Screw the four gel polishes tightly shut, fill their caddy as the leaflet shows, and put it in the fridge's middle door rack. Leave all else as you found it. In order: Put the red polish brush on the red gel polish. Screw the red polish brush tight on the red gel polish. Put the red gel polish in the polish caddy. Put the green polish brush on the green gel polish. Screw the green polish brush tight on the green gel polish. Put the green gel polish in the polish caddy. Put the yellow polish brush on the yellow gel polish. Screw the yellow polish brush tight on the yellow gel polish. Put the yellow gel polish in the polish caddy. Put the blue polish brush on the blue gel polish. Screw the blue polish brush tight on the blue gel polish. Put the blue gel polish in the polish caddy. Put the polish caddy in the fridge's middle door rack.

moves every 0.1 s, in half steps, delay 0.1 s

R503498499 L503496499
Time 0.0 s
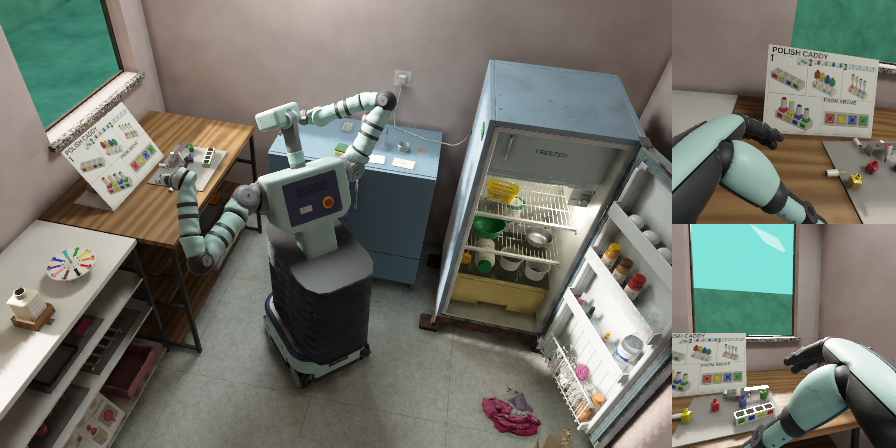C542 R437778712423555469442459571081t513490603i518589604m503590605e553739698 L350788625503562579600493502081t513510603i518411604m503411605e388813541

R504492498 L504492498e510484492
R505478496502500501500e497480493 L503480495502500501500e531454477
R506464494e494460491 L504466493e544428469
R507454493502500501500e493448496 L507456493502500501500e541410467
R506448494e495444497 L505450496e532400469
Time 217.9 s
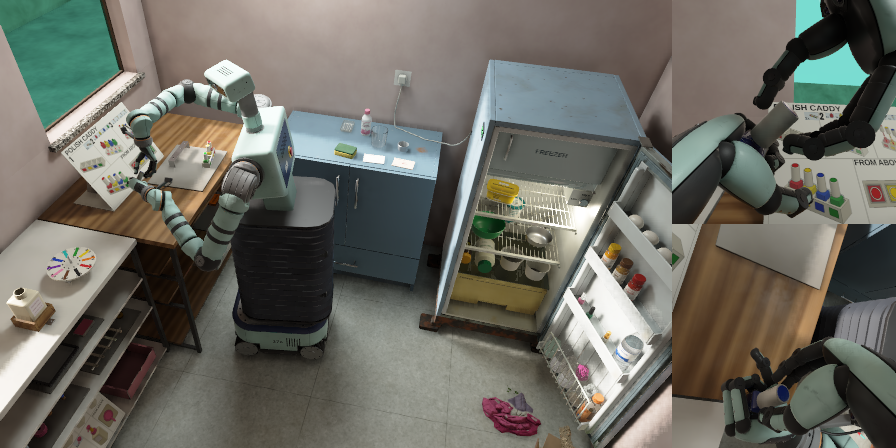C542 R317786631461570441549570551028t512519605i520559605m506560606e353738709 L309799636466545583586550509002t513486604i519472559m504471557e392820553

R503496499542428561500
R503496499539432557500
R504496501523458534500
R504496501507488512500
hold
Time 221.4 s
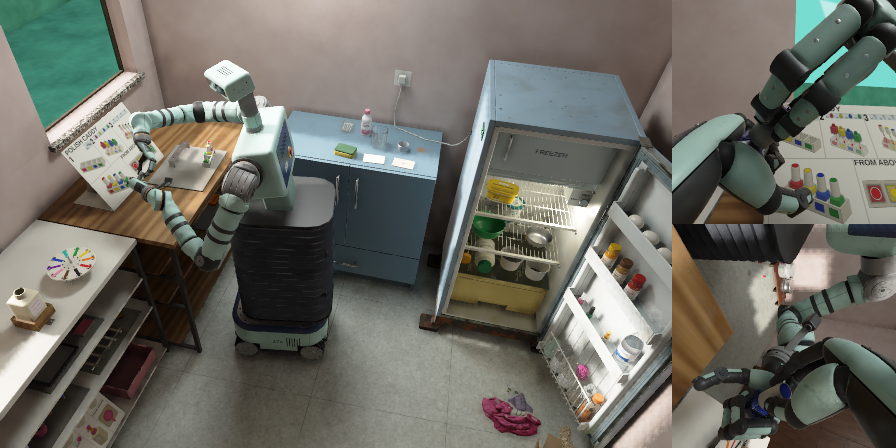C542 R318786630459570441582500443009t513529603i519551604m504552605e358772722 L309799636466545583586550509002t513486604i519472559m505470558e392820553

R503498499474544464500t501515494i499493498m501491496e531562511
R503496499474544464500
R503496499475544462500 L502498501
R503498499473544461500
R503496499474542466500
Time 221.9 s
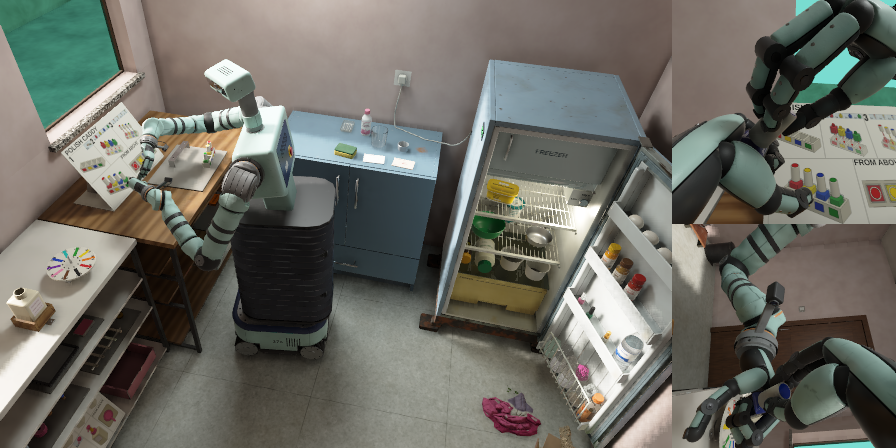C542 R318786630459570441544459420010t513529603i520551605m506552605e367787727 L309799636466545583586550508002t513486604i519472559m505470558e392820553

R503496499484526480500
hold
R503496499498500499500
hold
R503496499
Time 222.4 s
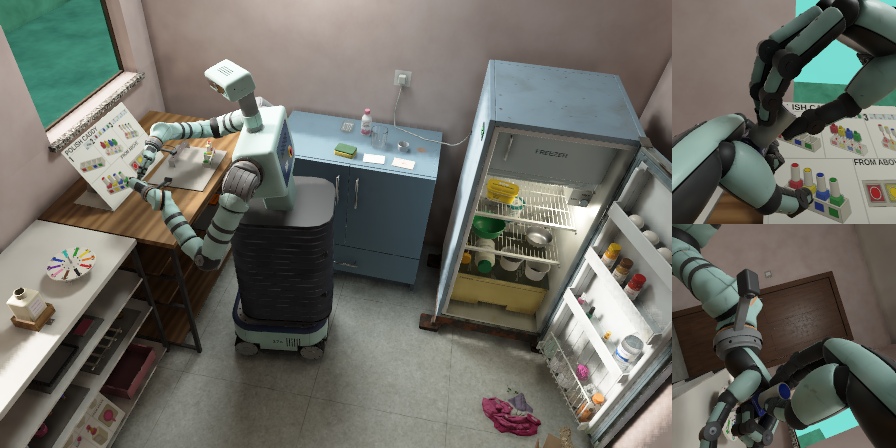C542 R318786630459570441519443420010t513529603i520551605m506552605e371793728 L308799636466545583587549508002t513486604i519472559m505470558e391820553

Rt501512496i499496498m499493497
Rt500504499i500498499m500498499
Rt500499500i500501500m500501500
Rt500499500i500501500
R502496501504496505500t500499500i500502500m500502500
R502496501519470526500t500499500i500503500m500503500
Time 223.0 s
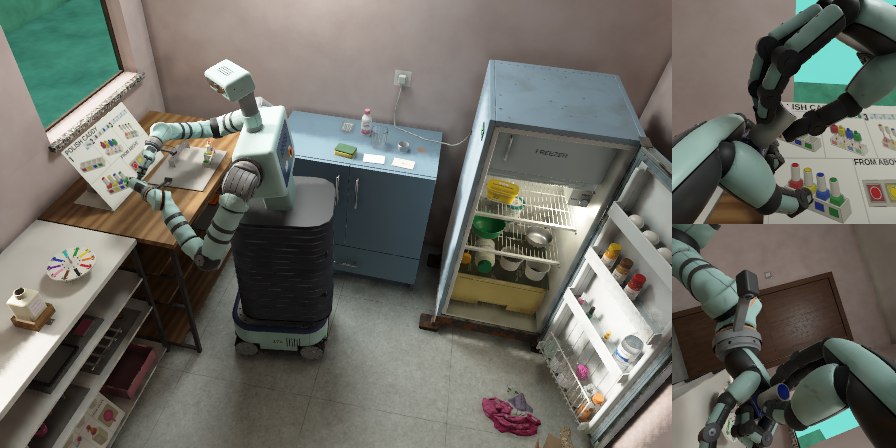C542 R318786630459570441520444420014t513526604i520552604m505553605e371793728 L308799636466545583586550508002t513486604i519472559m505470558e391820553

R503498499535440549500t500494500i500506501m500506500
R503498499542428561500t500493500i500507501
R502496501542428561500i500504500
R502494501543428562500i500502500
R503494499543428562500
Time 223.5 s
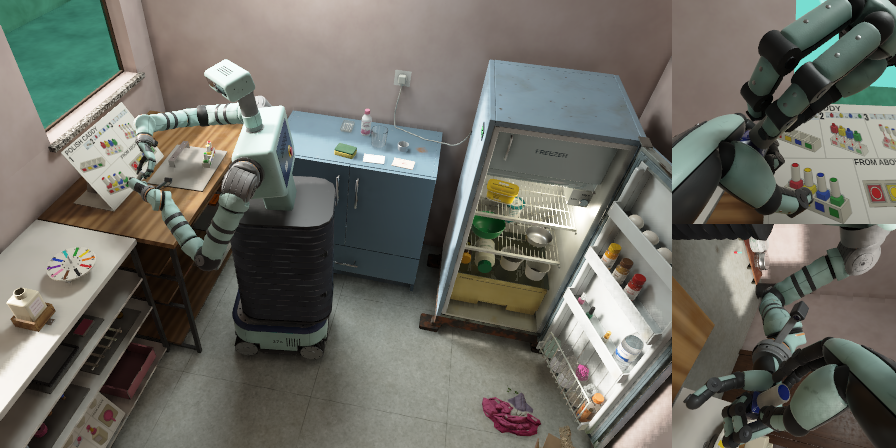C542 R318787630459569440580495440027t513519604i520559605m505559605e361776724 L308800636466545583586550509002t513486604i519472559m505470558e392820553

R503496499543428562500
R502496501543428562500
R500494500543428562500
R501494498543428562500
R503496499543428562500
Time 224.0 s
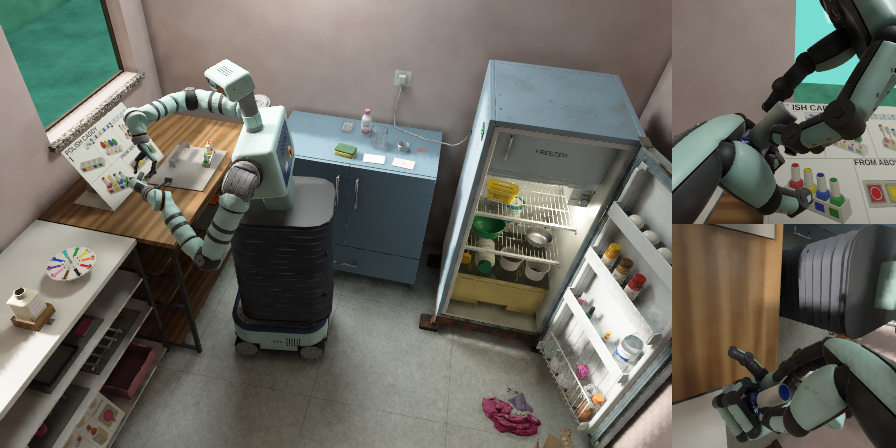C542 R317786630460569440580558513028t513519604i520560605m505559605e353751714 L308799636466545583586550509002t513486604i519472559m505470558e392820553

R504496501543428562500
R504496501543428562500
R503496499543430562500e506452480
R503496499543430562500
R503496499539434557500
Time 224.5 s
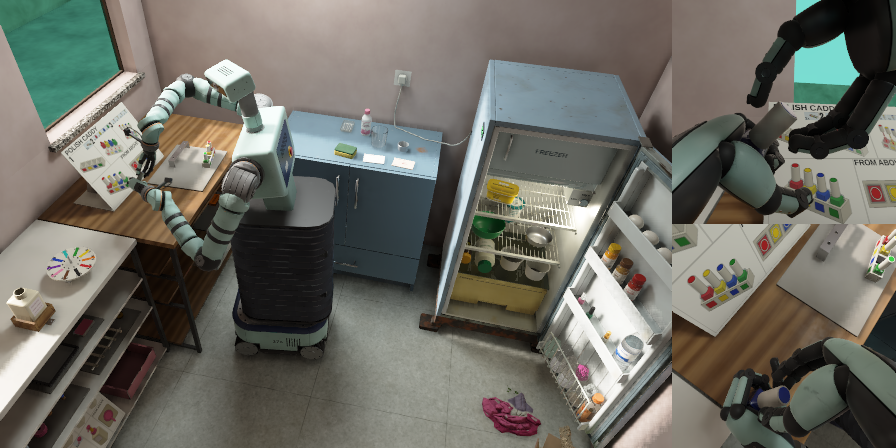C542 R317786630459570441505566575028t513519604i520560605m505559605e354732707 L309799636466545583586550509002t513486604i519472559m505470558e392820553

R504496501523458534500
hold
R502498501502500501500
hold
Rt500502500i500498500m500498500
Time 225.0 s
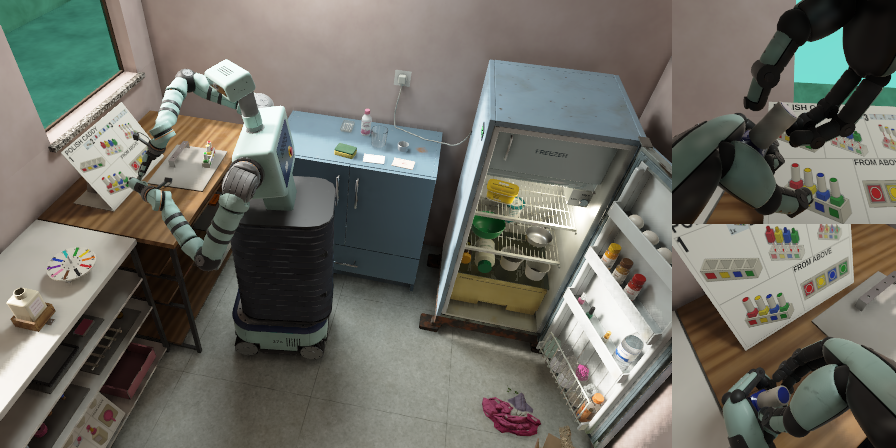C542 R317786630460570441472552581028t513519604i520560605m505559605e355726705 L308799636466545583586550509002t513486604i519472559m505470558e392820553

R506498499501506503500t500507500i500492500m500492500
R506498499500510507500t500511500i500489500m500489500
Rt501507499i500497499m500497499
R503496499t500499500i500498500m499500500
R502496501500502500500t500503499i500497499m500497499
